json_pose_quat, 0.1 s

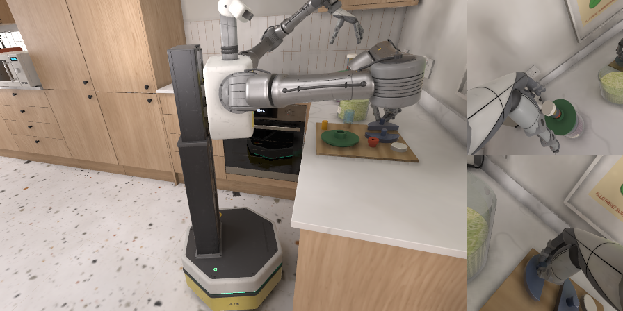R 628 -99 958, 6 4 -100, 99 -15 6, 10, tips 16 38 134, 26 63 135, 7 65 135, -11 44 68. L 624 320 1203, 0 0 -100, -94 34 0, 104, tips 9 10 133, 25 -112 135, 6 -113 135, -11 -113 131. Base. Camera 48 -988 1311, 0 88 -47, 100 -3 -6
{"right": {"position": [0.628, -0.099, 0.958], "rotation": [0.006, 0.758, 0.651, 0.036], "gripper": 0.010, "thumb": [0.016, 0.038, 0.134], "index": [0.026, 0.063, 0.135], "middle": [0.007, 0.065, 0.135], "ring": [-0.011, 0.044, 0.068]}, "left": {"position": [0.624, 0.320, 1.203], "rotation": [0.001, 0.574, -0.819, 0.001], "gripper": 0.104, "thumb": [0.009, 0.010, 0.133], "index": [0.025, -0.112, 0.135], "middle": [0.006, -0.113, 0.135], "ring": [-0.011, -0.113, 0.131]}, "base": [0.000, 0.000, 0.000]}

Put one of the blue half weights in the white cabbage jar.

{"right": {"position": [0.627, -0.097, 0.985], "gripper": 0.000, "thumb": [0.017, 0.048, 0.130], "index": [0.025, 0.057, 0.133], "middle": [0.006, 0.060, 0.132], "ring": [-0.011, 0.043, 0.066]}, "left": {"position": [0.623, 0.321, 1.203]}}
